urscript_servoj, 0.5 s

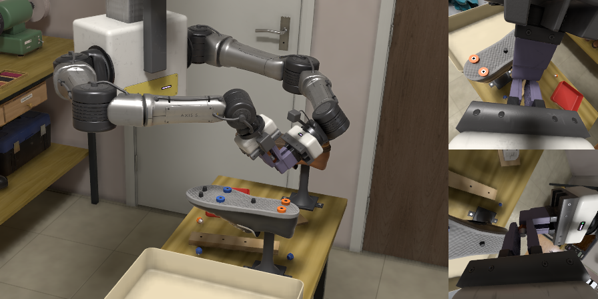R joints 98 32 -96 89 107 -54 -110, 611 -58 284, 19 54 -82, 23 79 57, 15. L joints 87 15 -89 58 140 -70 -77, 619 -35 260, -28 -76 -58, -94 35 0, 9. Torso joints 310. Base. Camera 1586 -1257 1004, -63 66 -42, 72 70 3
servoj([1.7147, 0.5542, -1.6826, 1.5464, 1.8637, -0.9506, -1.9233]) # right
rq_move(215) # right
servoj([1.5179, 0.2546, -1.5521, 1.0131, 2.4438, -1.2302, -1.3455]) # left
rq_move(231) # left
set_torso([0.310])
set_base([0.000, 0.000, 0.0000])

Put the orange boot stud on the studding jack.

servoj([1.7342, 0.5543, -1.6861, 1.5465, 1.8655, -0.9868, -1.9265]) # right
rq_move(254) # right
servoj([1.5223, 0.2530, -1.5624, 1.0068, 2.4299, -1.2367, -1.3428]) # left
rq_move(206) # left
set_base([0.000, 0.000, 0.0005])
